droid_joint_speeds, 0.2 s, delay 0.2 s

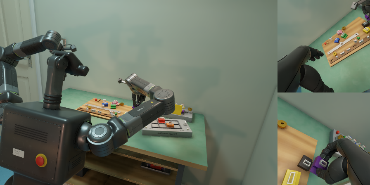R joints 128 38 -103 91 73 -76 68, 650 -192 95, 0 0 -100, 98 -22 1, 24, tips 16 28 124, 23 67 125, 6 67 125, -10 41 58, -21 40 52. L joints 154 40 -78 113 107 -104 76, 386 125 302, 0 0 -100, -100 0 0, 96, tips 15 12 123, 21 -106 124, 4 -106 125, -13 -107 122, -28 -104 102. Torso joints 119. Base. Camera -458 -499 598, 91 25 -34, 29 -95 9

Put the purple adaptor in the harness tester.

[-0.02, 0.88, 0.13, 0.21, 0.50, 0.30, -1.56, 0.91, 0.000, 0.000, 0.000, 0.000, 0.000, 0.000, 0.000, 0.003, 0.005, 0.000, 0.000, 0.000, 0.000, 0.000, 0.000, 0.00, 0.00, 0.00, 0.00, 0.00, 0.00, 0.00, 0.00, 0.000, 0.000, 0.000, 0.000, 0.000, 0.000, 0.000, 0.000, 0.000, 0.000, 0.000, 0.000, 0.000, 0.000, 0.000, 0.000, 0.000, 0.000, 0.00]
